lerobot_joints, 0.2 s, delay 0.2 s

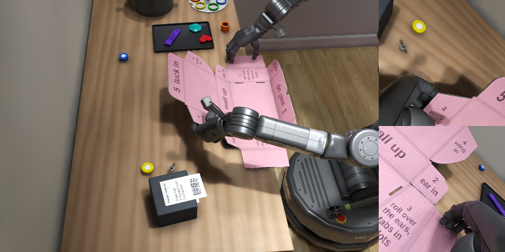R joints 42 49 -48 112 36 -71 43, 498 -222 817, 1 1 -100, 99 12 1, 73, tips 13 3 124, 21 90 125, 4 91 125, -12 91 122, -28 92 108. L joints 70 26 -49 54 82 -64 77, 685 131 918, 2 -92 -38, -65 -30 70, 32, tips 15 -23 125, 21 -71 125, 4 -71 125, -13 -71 122, -28 -73 109. Torso joints 258. Base. Camera 783 905 1836, -5 -62 -78, -100 7 0
{"right_j1.pos": 42.3, "right_j2.pos": 49.4, "right_j3.pos": -47.5, "right_j4.pos": 112.2, "right_j5.pos": 35.8, "right_j6.pos": -71.1, "right_j7.pos": 43.3, "right_grip.pos": 76, "right_thumb_x.pos": 13.1, "right_thumb_y.pos": 3.1, "right_thumb_z.pos": 124.1, "right_index_x.pos": 20.7, "right_index_y.pos": 90.4, "right_index_z.pos": 125.4, "right_middle_x.pos": 4.3, "right_middle_y.pos": 90.8, "right_middle_z.pos": 125.3, "right_ring_x.pos": -12.4, "right_ring_y.pos": 91.2, "right_ring_z.pos": 121.7, "right_little_x.pos": -27.5, "right_little_y.pos": 92.5, "right_little_z.pos": 108.0, "left_j1.pos": 69.7, "left_j2.pos": 26.1, "left_j3.pos": -49.4, "left_j4.pos": 53.6, "left_j5.pos": 82.2, "left_j6.pos": -64.1, "left_j7.pos": 76.9, "left_grip.pos": 34, "left_thumb_x.pos": 14.9, "left_thumb_y.pos": -23.1, "left_thumb_z.pos": 124.7, "left_index_x.pos": 20.8, "left_index_y.pos": -70.6, "left_index_z.pos": 125.4, "left_middle_x.pos": 3.6, "left_middle_y.pos": -70.6, "left_middle_z.pos": 125.0, "left_ring_x.pos": -12.6, "left_ring_y.pos": -70.9, "left_ring_z.pos": 121.5, "left_little_x.pos": -27.7, "left_little_y.pos": -73.3, "left_little_z.pos": 109.3, "t1.pos": 257.9, "forward.pos": 0.0, "left.pos": 0.0, "turn_left.pos": 0.0}

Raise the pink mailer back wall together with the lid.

{"right_j1.pos": 41.2, "right_j2.pos": 49.3, "right_j3.pos": -48.1, "right_j4.pos": 111.5, "right_j5.pos": 34.9, "right_j6.pos": -70.5, "right_j7.pos": 43.9, "right_grip.pos": 77, "right_thumb_x.pos": 18.1, "right_thumb_y.pos": 4.1, "right_thumb_z.pos": 125.2, "right_index_x.pos": 20.7, "right_index_y.pos": 90.4, "right_index_z.pos": 125.4, "right_middle_x.pos": 3.0, "right_middle_y.pos": 92.7, "right_middle_z.pos": 126.7, "right_ring_x.pos": -12.5, "right_ring_y.pos": 91.7, "right_ring_z.pos": 121.6, "right_little_x.pos": -27.4, "right_little_y.pos": 92.6, "right_little_z.pos": 108.3, "left_j1.pos": 68.5, "left_j2.pos": 27.3, "left_j3.pos": -43.3, "left_j4.pos": 53.7, "left_j5.pos": 92.0, "left_j6.pos": -69.0, "left_j7.pos": 51.6, "left_grip.pos": 34, "left_thumb_x.pos": 15.1, "left_thumb_y.pos": -23.1, "left_thumb_z.pos": 124.7, "left_index_x.pos": 20.8, "left_index_y.pos": -70.4, "left_index_z.pos": 125.3, "left_middle_x.pos": 3.8, "left_middle_y.pos": -69.6, "left_middle_z.pos": 124.9, "left_ring_x.pos": -12.6, "left_ring_y.pos": -70.9, "left_ring_z.pos": 121.5, "left_little_x.pos": -27.6, "left_little_y.pos": -73.0, "left_little_z.pos": 109.8, "t1.pos": 257.3, "forward.pos": 0.0, "left.pos": 0.0, "turn_left.pos": 0.0}
